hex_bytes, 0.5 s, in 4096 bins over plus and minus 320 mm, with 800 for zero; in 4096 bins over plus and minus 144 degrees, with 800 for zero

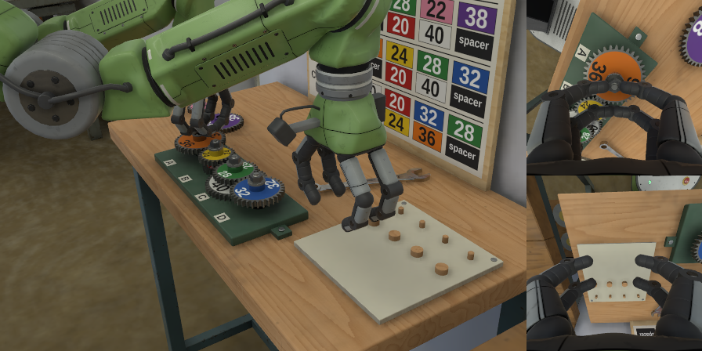R 72 360 579, 0 100 0, -48 0 88, 55, tips 19 -35 135, 18 35 135, -18 35 135, -18 -35 135. L -129 405 939, 0 100 0, 50 0 87, 12, tips 18 14 131, 18 -14 131, -18 -6 127, -18 5 127. Base. Camera 466, -3 47 88, 100 7 0

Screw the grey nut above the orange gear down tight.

80080080080080080090880080080080080080080080080080080080083E79A8018007FDB7BFF680080E80D8007F480D8007F280E80080F808800800800
